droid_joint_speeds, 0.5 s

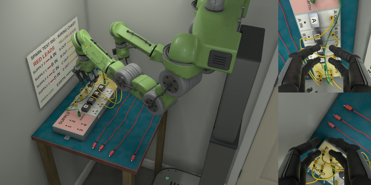R joints 2 -16 85 42 50 -151 -71, 491 -264 125, -5 -20 -98, -60 79 -13, 19, tips 18 -18 147, 18 17 147, -18 18 147, -18 -17 147. L joints -22 28 55 24 53 -135 -116, 594 -22 151, 0 -5 -100, 99 -16 0, 19, tips 18 18 147, 18 -17 146, -18 -18 147, -18 18 147. Torso joints 745. Base. Camera -68 1014 1092, 27 -72 -64, -93 -36 2

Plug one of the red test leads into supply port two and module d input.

[-0.26, -0.17, -0.10, 0.17, -0.55, -0.09, -0.67, 0.85, 0.000, 0.000, 0.000, 0.000, 0.000, 0.000, 0.000, 0.000, 0.000, 0.000, 0.000, 0.000, -0.08, -0.43, 0.43, 0.13, 0.13, -0.34, 0.32, 0.85, 0.000, 0.000, 0.000, 0.000, 0.000, 0.000, 0.000, 0.000, 0.000, 0.000, 0.000, 0.000, 0.001, 0.000, 0.000, 0.000]
